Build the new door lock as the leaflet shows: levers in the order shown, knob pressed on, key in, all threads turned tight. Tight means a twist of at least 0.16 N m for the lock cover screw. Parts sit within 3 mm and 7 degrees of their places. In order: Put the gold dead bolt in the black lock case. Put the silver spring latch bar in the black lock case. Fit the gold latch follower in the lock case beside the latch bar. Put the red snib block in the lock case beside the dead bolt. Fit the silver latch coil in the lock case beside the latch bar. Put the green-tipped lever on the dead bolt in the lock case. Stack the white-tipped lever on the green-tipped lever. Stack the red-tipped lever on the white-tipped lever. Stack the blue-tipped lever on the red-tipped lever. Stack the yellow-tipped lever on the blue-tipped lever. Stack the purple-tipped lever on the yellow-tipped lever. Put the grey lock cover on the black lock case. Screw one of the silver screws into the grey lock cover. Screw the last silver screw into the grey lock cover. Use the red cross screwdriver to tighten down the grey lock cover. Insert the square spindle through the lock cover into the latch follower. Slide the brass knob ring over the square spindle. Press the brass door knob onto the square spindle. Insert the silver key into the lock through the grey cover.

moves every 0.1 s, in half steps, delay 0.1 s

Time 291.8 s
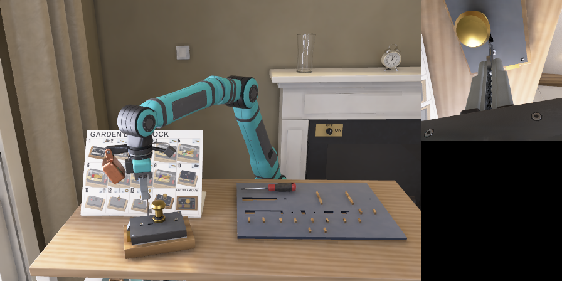C519 R444635509500600500521500402003

R502504502
R502506502
R502510502
R502510500
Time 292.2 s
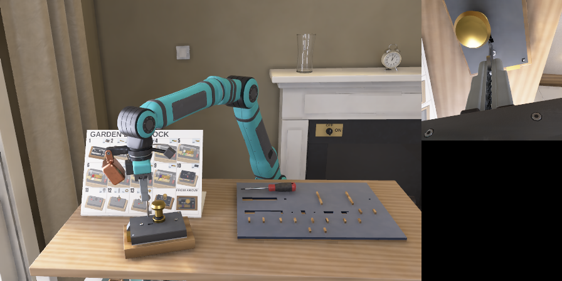C519 R444636509500600500521500402003

R504512501
R504510501
R502510502
R502510502
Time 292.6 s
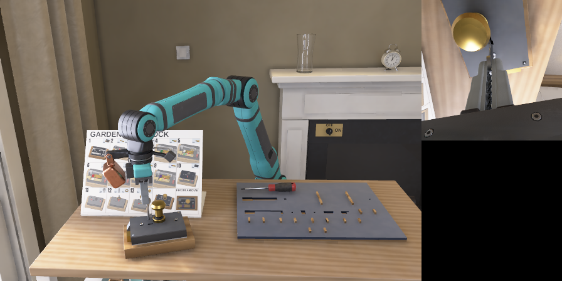C519 R444639509500600500521500402003

R502510502
R502512502
R502510502
R502510502
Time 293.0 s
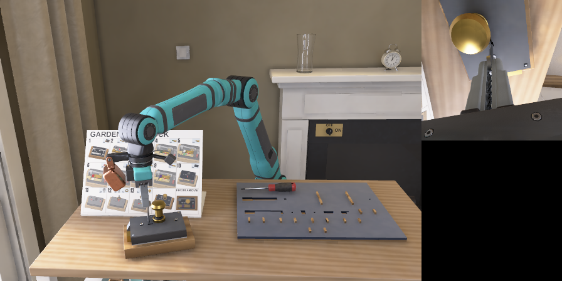C519 R444641509500600500521500402003

R502510500
R502510500
R502512500
R503510503
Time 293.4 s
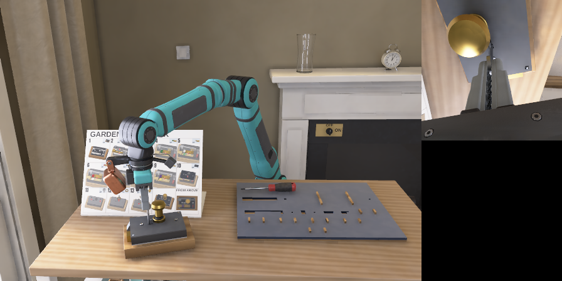C519 R444643509500600500521500402003

R503510503
R503510503
R502512502
R502512502
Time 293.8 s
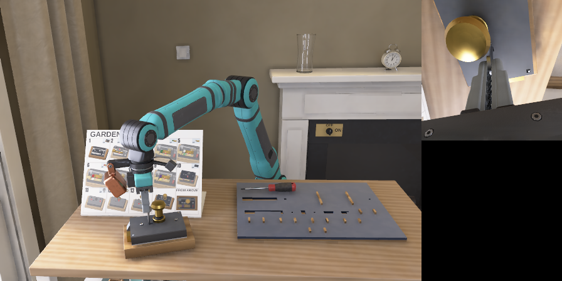C519 R444646509500600500521500402003

R502510502
R502510500
R502508500
hold
